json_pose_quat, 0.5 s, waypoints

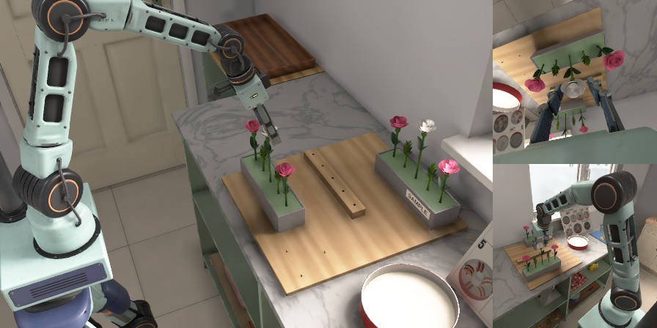R 567 78 245, 34 -2 -94, 5 100 0, 58. Base. Camera 157 -936 1042, 25 73 -64, 93 -36 -6
{"arm": {"position": [0.567, 0.078, 0.245], "rotation": [0.170, 0.023, 0.985, -0.004], "gripper": 0.058}, "base": [0.000, 0.000, 0.000]}

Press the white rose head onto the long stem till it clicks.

{"arm": {"position": [0.550, 0.078, 0.318], "rotation": [0.163, 0.023, 0.986, -0.002]}}
